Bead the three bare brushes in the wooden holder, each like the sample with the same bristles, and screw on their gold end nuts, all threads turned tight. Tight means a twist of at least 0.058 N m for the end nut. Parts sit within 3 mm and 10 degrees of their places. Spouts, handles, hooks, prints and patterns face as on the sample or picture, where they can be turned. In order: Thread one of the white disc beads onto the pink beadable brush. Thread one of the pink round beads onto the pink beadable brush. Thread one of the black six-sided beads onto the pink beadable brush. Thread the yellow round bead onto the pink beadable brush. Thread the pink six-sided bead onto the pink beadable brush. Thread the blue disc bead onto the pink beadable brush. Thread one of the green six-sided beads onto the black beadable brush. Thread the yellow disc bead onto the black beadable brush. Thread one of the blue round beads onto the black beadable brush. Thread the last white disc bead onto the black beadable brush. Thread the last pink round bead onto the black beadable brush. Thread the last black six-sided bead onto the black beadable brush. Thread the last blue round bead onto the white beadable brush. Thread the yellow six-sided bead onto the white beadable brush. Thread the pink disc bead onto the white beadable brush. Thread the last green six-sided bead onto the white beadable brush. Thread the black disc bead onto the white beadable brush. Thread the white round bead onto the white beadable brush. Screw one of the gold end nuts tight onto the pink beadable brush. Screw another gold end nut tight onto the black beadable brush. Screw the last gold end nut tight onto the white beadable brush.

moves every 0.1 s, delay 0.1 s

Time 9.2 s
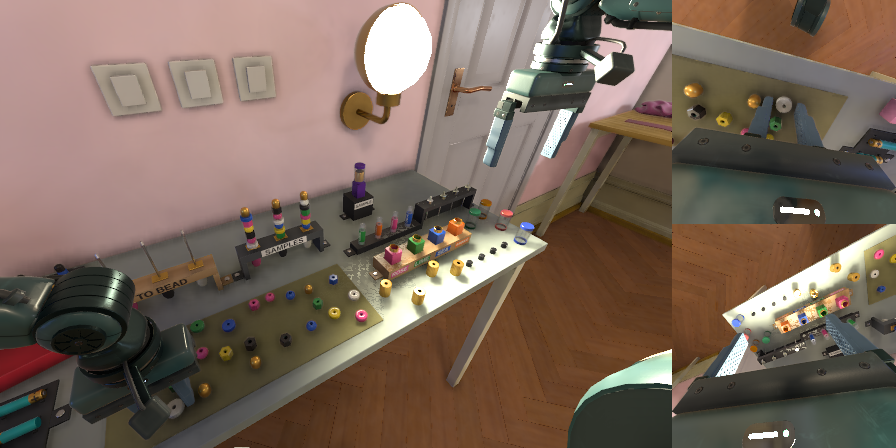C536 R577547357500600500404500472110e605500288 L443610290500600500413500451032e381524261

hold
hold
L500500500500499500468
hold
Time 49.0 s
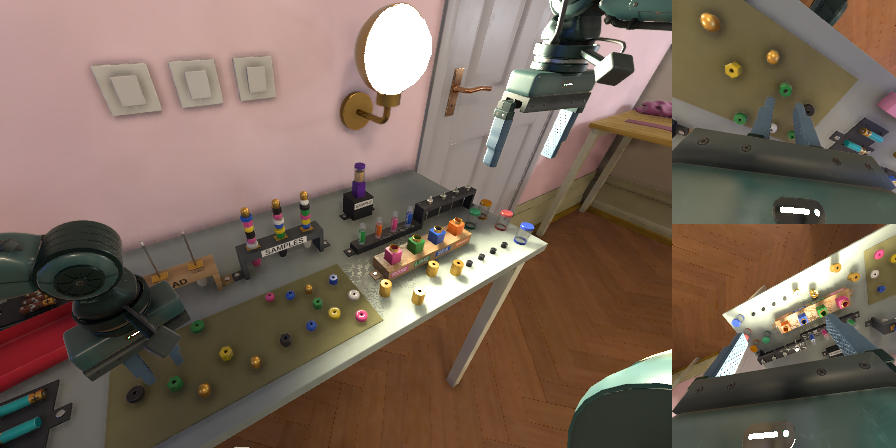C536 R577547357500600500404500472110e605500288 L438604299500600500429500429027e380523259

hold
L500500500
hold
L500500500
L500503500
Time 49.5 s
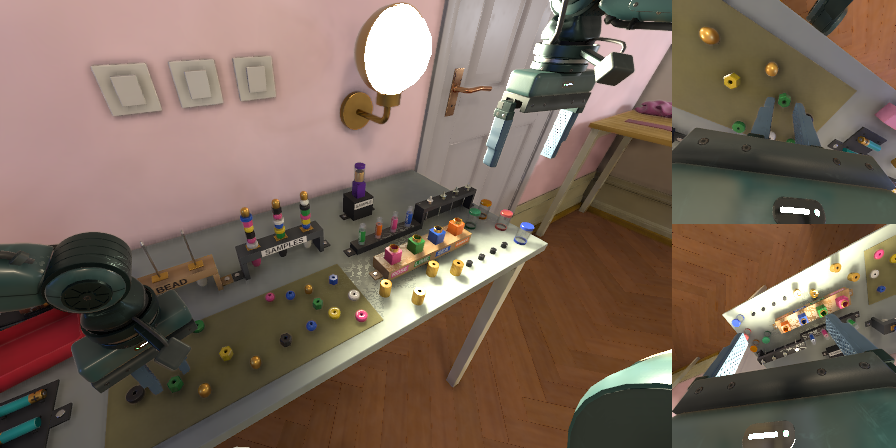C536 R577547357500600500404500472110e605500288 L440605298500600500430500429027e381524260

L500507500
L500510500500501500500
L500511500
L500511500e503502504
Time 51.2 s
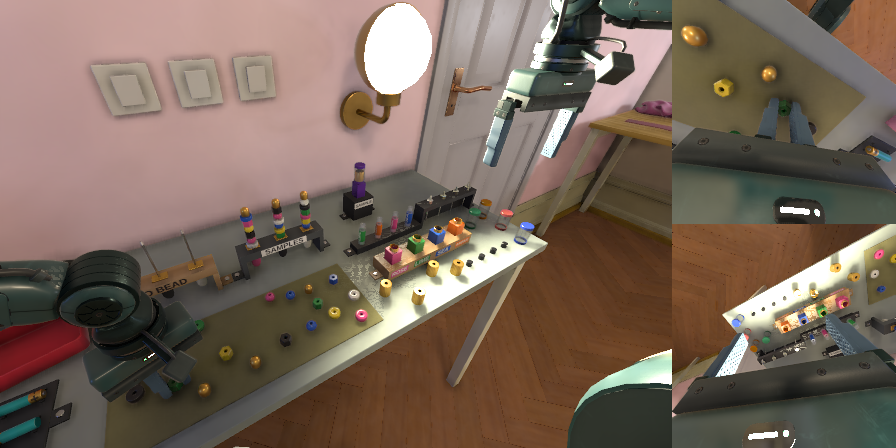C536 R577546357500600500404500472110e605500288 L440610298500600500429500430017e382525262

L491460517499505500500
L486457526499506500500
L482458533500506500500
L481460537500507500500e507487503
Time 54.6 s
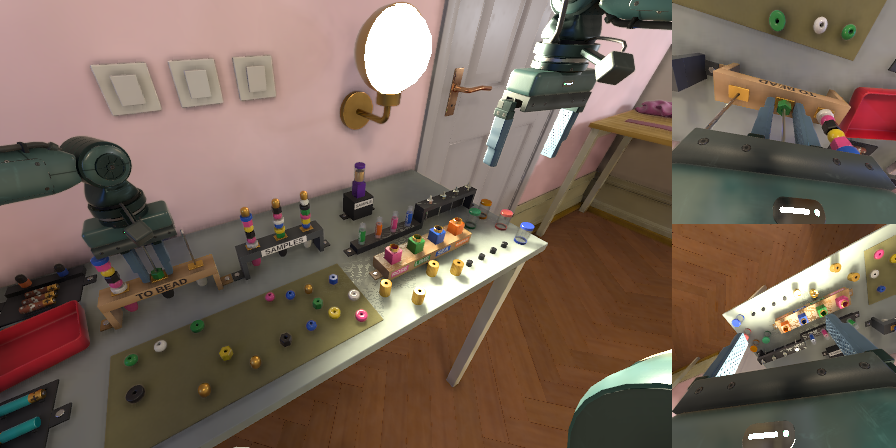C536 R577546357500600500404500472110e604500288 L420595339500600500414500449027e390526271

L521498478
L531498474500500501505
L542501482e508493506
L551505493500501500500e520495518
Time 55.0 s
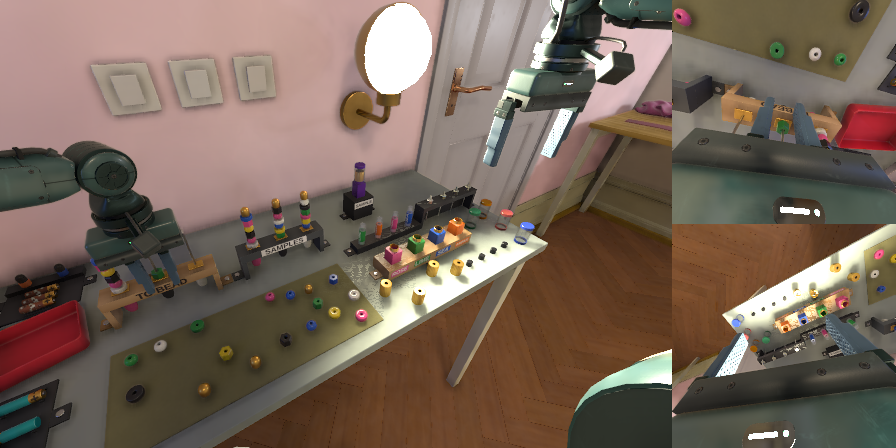C536 R577546357500600500404500472110e605500288 L430594329499600500414500449032e389523270

L555507500e527498524
L555507501e530501525
L554507501e532501524
L555507501500501499500e535501523
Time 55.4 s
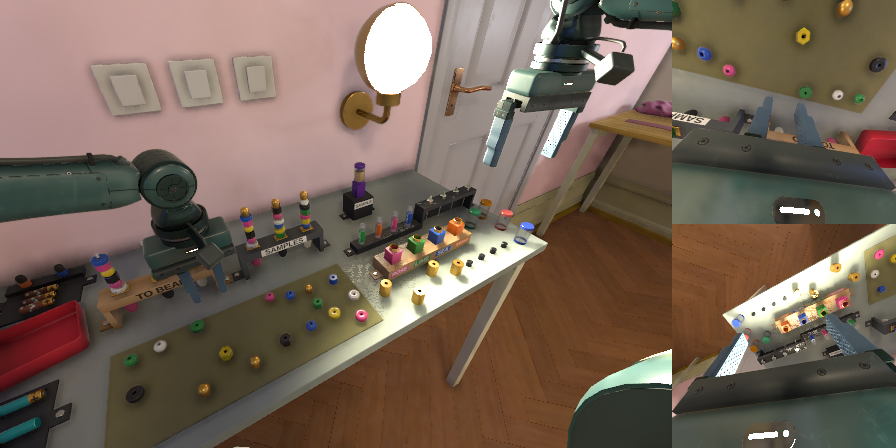C536 R577547357500600500404500472110e605500288 L452597329499600500414499449032e402523280

L555507501
L554507501
L554507501500501500500
L554507501
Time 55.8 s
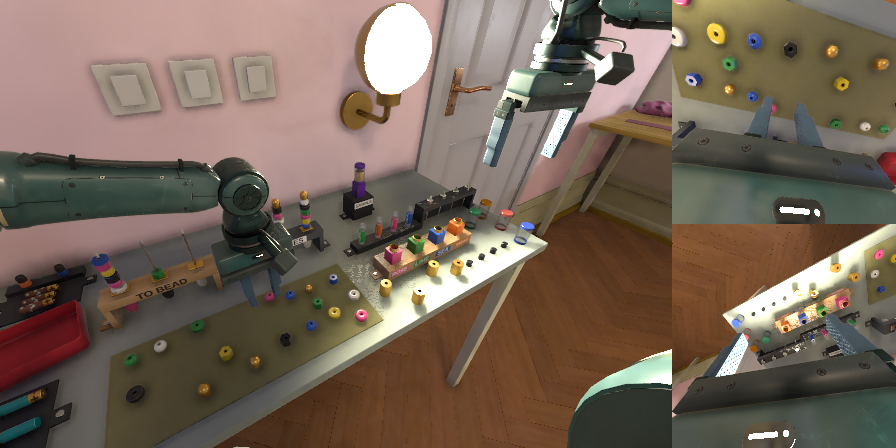C536 R577547357500600500404500472110e604500288 L472599329500600500413500450032e414524286

L553508501e543506513
L546510501500500499500e541508511
L535510501e531508507
L522508501
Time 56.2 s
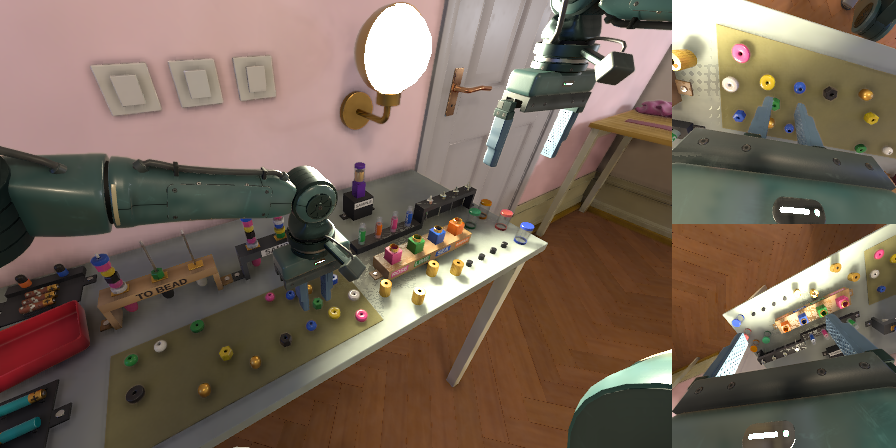C536 R577547357500600500404500472110e604500288 L493603329499600500413499451032e431527292

L510504500
L503502500
hold
hold
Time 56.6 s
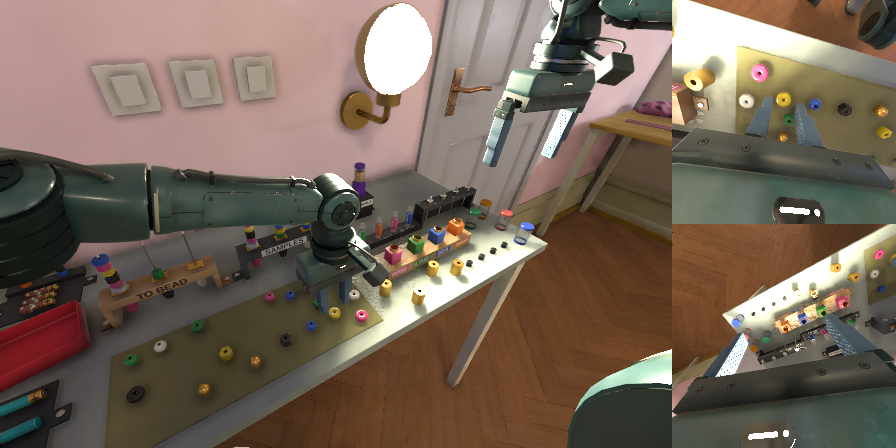C536 R577547357500600500404500472110e605500288 L499605329500600500413500451032e437529293

hold
L500503500
L501507500
L501511500
L501511500
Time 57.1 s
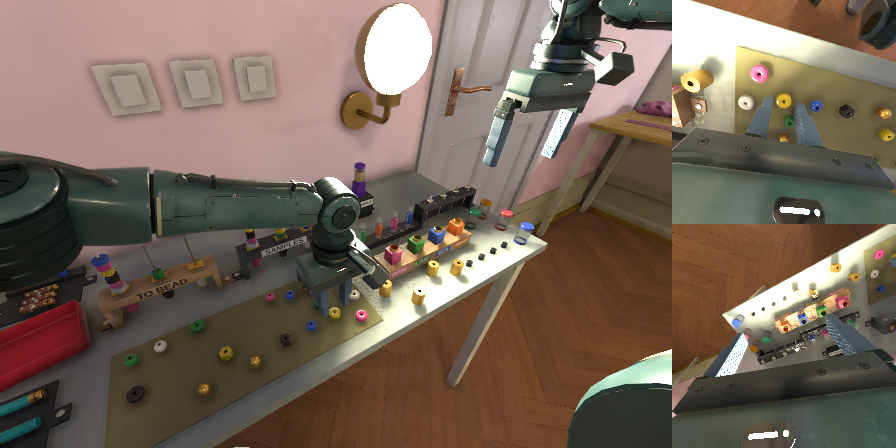C536 R577547357500600500404500472110e605500288 L499607329500600500413500451032e437530293

L500510499
L500509500
hold
L500502500
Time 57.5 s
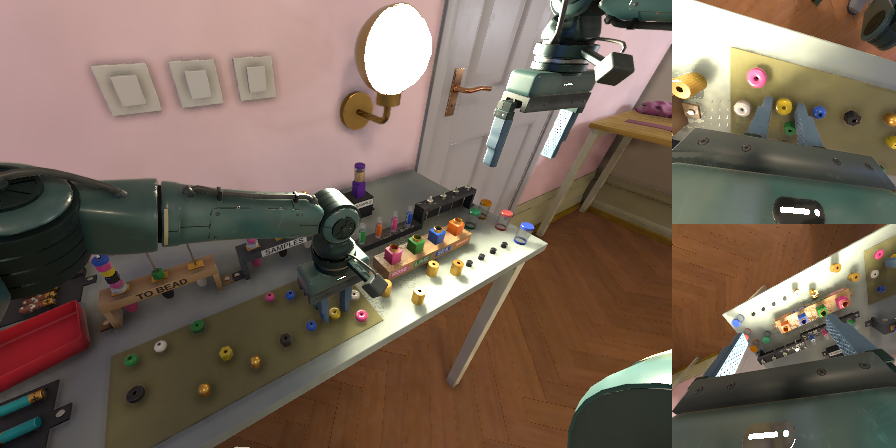C536 R577547357500600500404500472110e605500288 L499611329500600500413500451032e437533293

hold
L500500500500501500468
hold
L500500500
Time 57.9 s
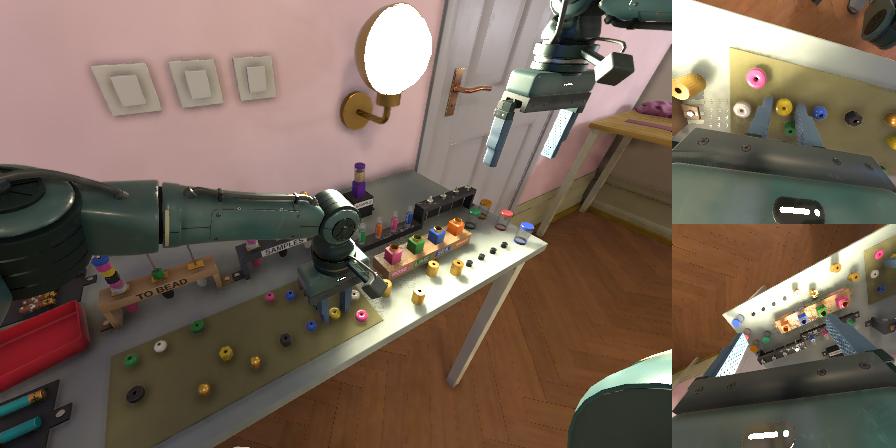C536 R577547357500600500404500472110e605500288 L499611329500600500413500451027e437533293

hold
hold
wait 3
L500493500
L498484500
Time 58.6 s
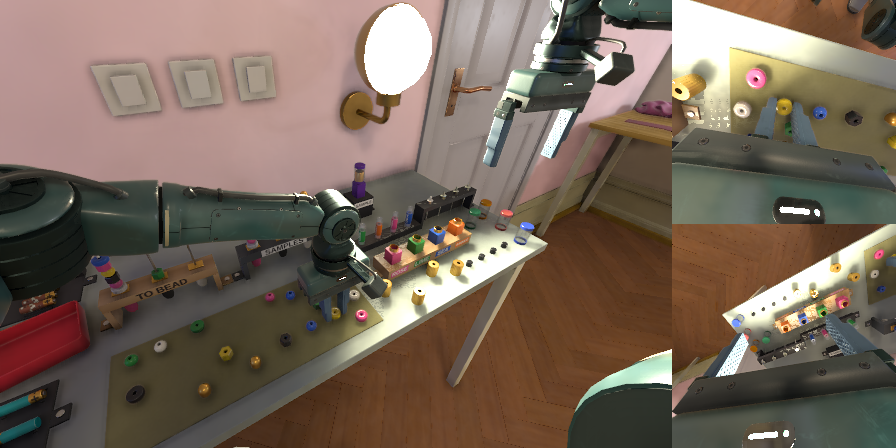C536 R577547357500600500404500472110e605500288 L499610329500600500413500452022e437533293

L490472501
L479466502500499500500e481478494
L465467504e471478491
L456473505e465483489
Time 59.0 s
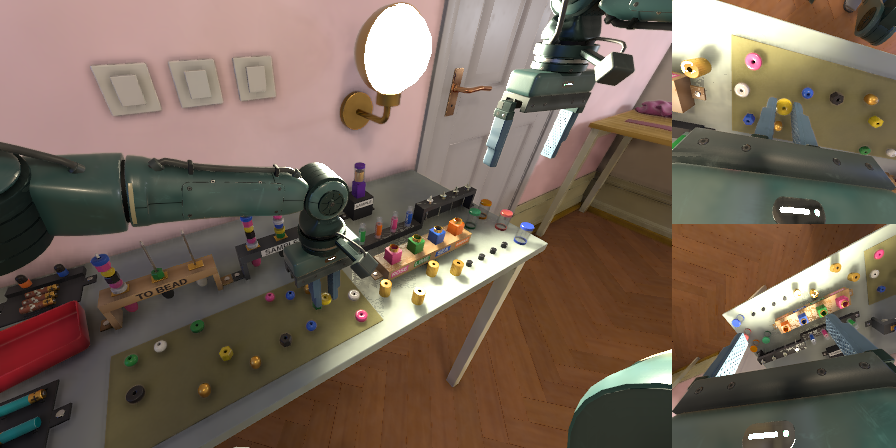C536 R577547357500600500404500472110e605500288 L493599330500600500413500451022e433527292

L452476506e463487487
L451476506e464488485
L451476505e466489484
L451477505500499501500e469490483
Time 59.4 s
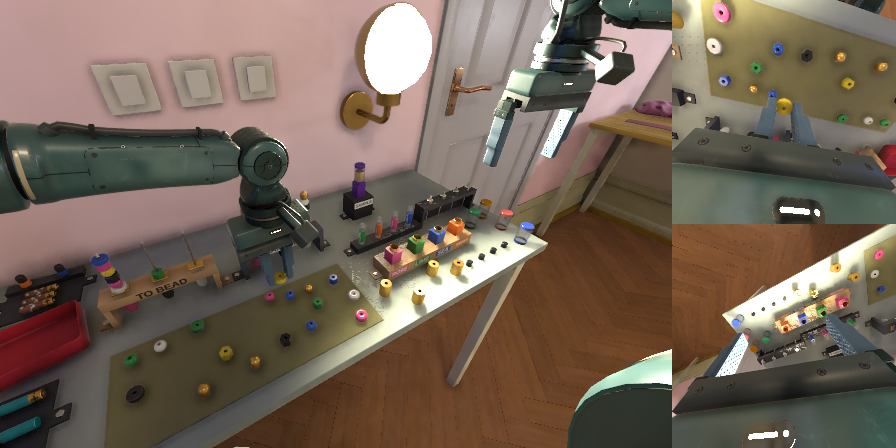C536 R577547357500600500404500472110e604500288 L474589332500600500413500451022e418521287

L450477505e471492483
L451477506e473493482
L451476506e476492482
L451476505500499500500
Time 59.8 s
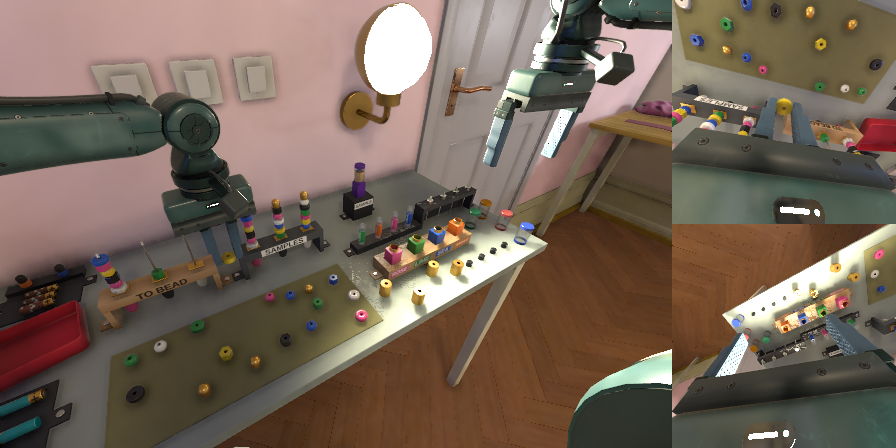C536 R577547357500600500404500472110e605500288 L453579335500600500413500450022e405517280

L451477505
L451478506
L453483505
L456488505e489498489
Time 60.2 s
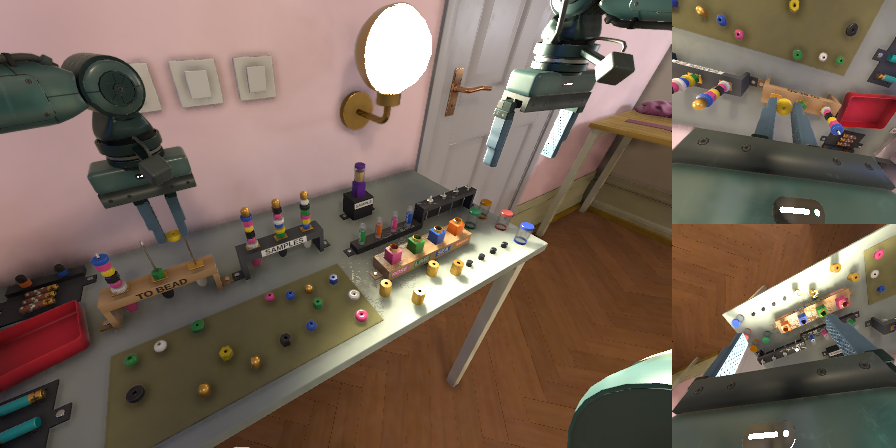C536 R577547357500600500404500472110e605500288 L433570337500600500414500449022e396516273

L465494504
L477497503
L488500501
hold
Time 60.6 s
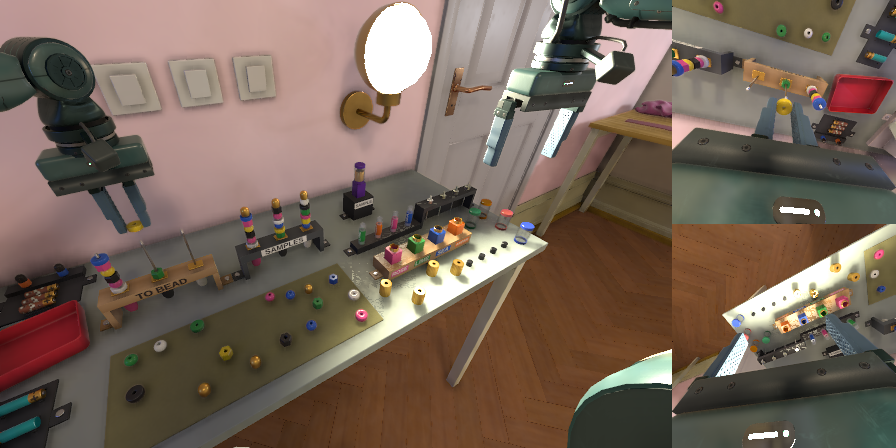C536 R577546357500600500404500472110e605500288 L420567339500600500414500449022e392516269

hold
hold
L500507500
L500513500
L499517500
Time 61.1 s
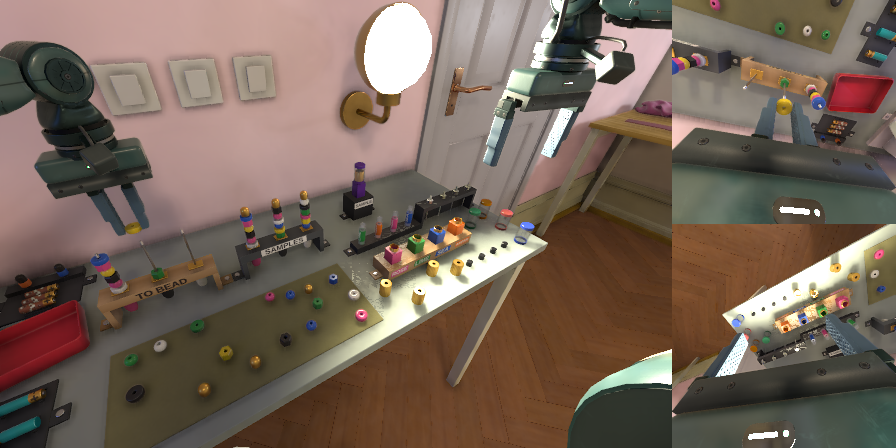C536 R577546357500600500404500472110e604500288 L420569339500600500414500449022e392516269

L500516500500499500500
L500519500
L500522500
L499531500e498510503
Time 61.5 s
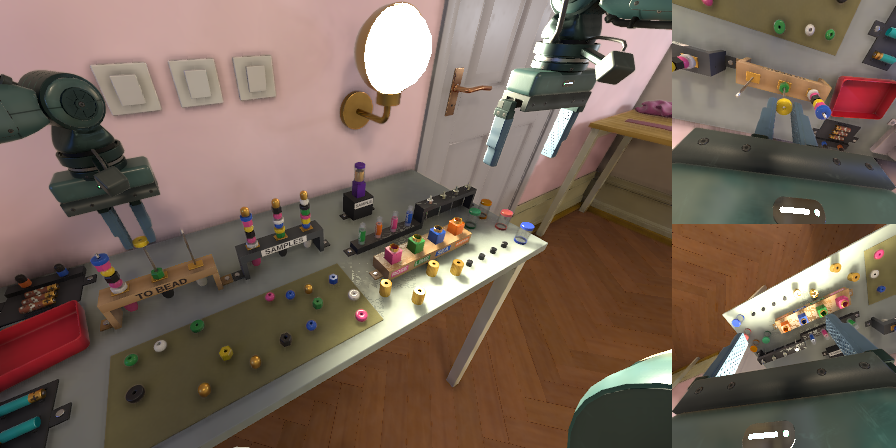C536 R577546357500600500404500472110e604500288 L420577339500600500414500449022e391519270

L500537500
L500532501
L500520501500500500510
L500509500
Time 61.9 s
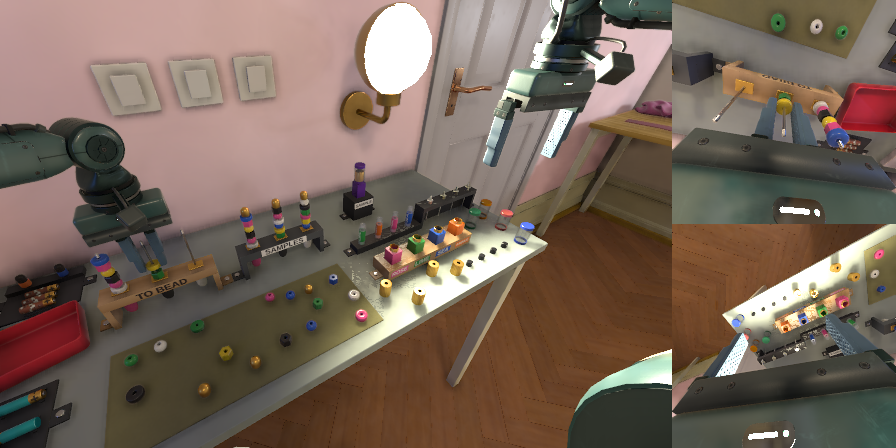C536 R577547357500600500404500472110e605500288 L420590339500600500414500449022e390524271

L500503500
hold
L500500500
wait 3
L504499493
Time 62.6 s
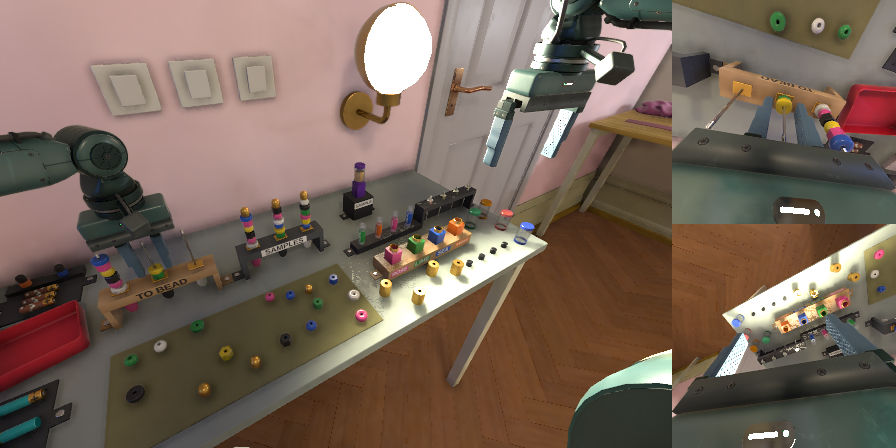C536 R577547357500600500404500472110e605500288 L420591339500600500414500449032e390526271

L510498486
L523499479
L535501478500500500496e501493499
L546507489500499500500e513494511
